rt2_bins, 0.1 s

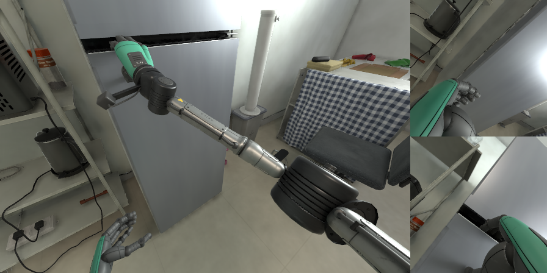R 685 238 492, 74 56 -38, 30 24 92, 55, tips 15 13 124, 21 84 125, 4 82 125, -12 84 121, -27 85 109. L 401 192 125, 71 -69 -18, -67 -73 13, 76, tips 15 -2 124, 21 -92 126, 4 -93 125, -12 -93 121, -27 -90 109. Base. Head 0 24. Camera 199 1 609, 79 0 -61, 0 -100 0

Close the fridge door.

0 130 129 128 128 128 126 147 128 128 128 128 128 128 128 128 128 128 128 128 128 128 128 128 128 128 128 128 128 53 128 128 128 128 128 128 128 128 128 128 128 128 128 128 128 128 128 128 128 128
